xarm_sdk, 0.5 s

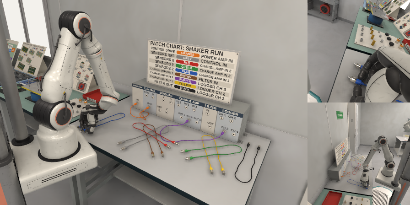R 256 261 -3, -27 0 -96, -14 99 4, 6, tips 25 47 154, 25 87 157, 9 62 105, -14 58 94, -30 56 84. Base. Camera -87 -875 705, 54 74 -41, 82 -58 3
arm.set_servo_cartesian([255.5, 261.4, -2.9, 177.8, -15.6, -171.6])
arm.set_gripper_position(38)
arm.move_thumb(25.1, 47.2, 153.6)
arm.move_index(25.2, 87.1, 156.5)
arm.move_middle(9.2, 62.1, 105.0)
arm.move_ring(-14.1, 57.5, 93.6)
arm.move_little(-29.9, 55.8, 84.4)
base.move(0.0, 0.0, 0.0)

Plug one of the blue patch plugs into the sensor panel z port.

arm.set_servo_cartesian([255.0, 263.5, -4.2, 177.6, -15.7, -171.6])
arm.set_gripper_position(2)
arm.move_thumb(26.1, 63.3, 147.4)
arm.move_index(27.7, 70.7, 149.0)
arm.move_middle(9.2, 62.0, 99.2)
arm.move_ring(-14.1, 57.5, 89.6)
arm.move_little(-29.9, 55.8, 80.4)
base.move(0.1, 0.0, 0.0)
